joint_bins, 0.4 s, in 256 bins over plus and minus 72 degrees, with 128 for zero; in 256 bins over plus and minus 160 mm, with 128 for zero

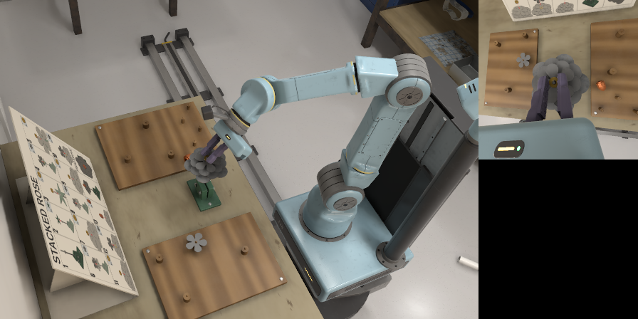R joints 18 -12 -10 125 37 42 99, 436 -109 158, 73 14 -67, 17 -98 -1, 15. Torso joints 291. Camera 799 595 1166, -34 -52 -79, -90 41 11

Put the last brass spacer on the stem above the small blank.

127 128 127 130 131 126 125 29 128
